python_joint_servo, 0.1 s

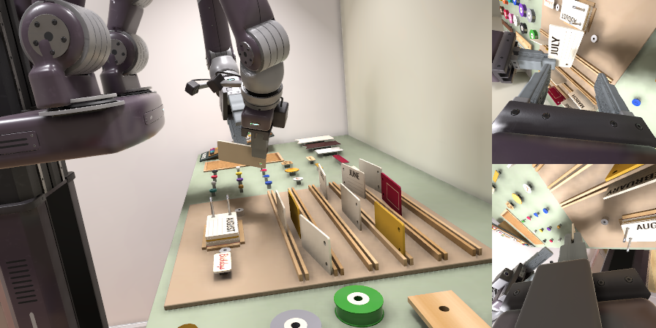R joints 8 10 53 99 56 41 -37, 346 -104 140, -5 56 -83, -38 -78 -50, 2. L joints -9 19 33 126 103 45 -88, 319 -6 167, 8 -71 -70, -7 70 -71, 70. Torso joints 751. Base. Camera 275 -832 292, 5 97 -23, 99 -9 -12
right.servo_j([0.133, 0.167, 0.930, 1.735, 0.978, 0.723, -0.638])
right.gripper.move(0.002)
left.servo_j([-0.155, 0.340, 0.569, 2.200, 1.806, 0.781, -1.536])
left.gripper.move(0.070)
torso.move(0.751)
base.move(0.000, 0.000, 0.000)

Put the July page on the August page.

right.servo_j([0.177, 0.132, 1.007, 1.714, 1.040, 0.776, -0.868])
right.gripper.move(0.000)
left.servo_j([-0.190, 0.345, 0.578, 2.193, 1.821, 0.782, -1.544])
